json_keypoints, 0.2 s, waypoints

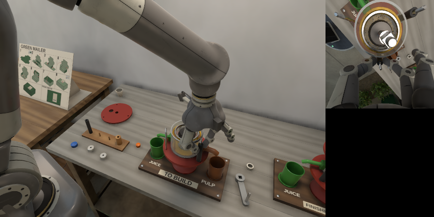R 480 -228 193, 6 -2 -100, 93 -35 7, 13, tips 0 -19 176, 30 95 176, 0 17 178, -30 99 175. Base. Camera 98 -404 658, 60 51 -61, 63 -77 -3
{"arm": {"points": [472.7, -225.3, 312.4, 465.1, -222.2, 191.5, 495.8, -233.8, 193.8], "thumb": [0.0, -19.3, 175.5], "index": [30.3, 94.9, 176.4], "middle": [0.0, 16.9, 177.9], "ring": [-30.3, 98.8, 175.1]}, "base": [0.0, 0.0, 0.000]}

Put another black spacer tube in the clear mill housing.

{"arm": {"points": [472.8, -225.2, 312.1, 462.1, -221.0, 191.0, 499.1, -234.9, 193.8], "thumb": [0.0, -23.3, 175.5], "index": [30.3, 95.4, 176.4], "middle": [0.0, 20.9, 177.9], "ring": [-30.3, 98.8, 175.4]}}
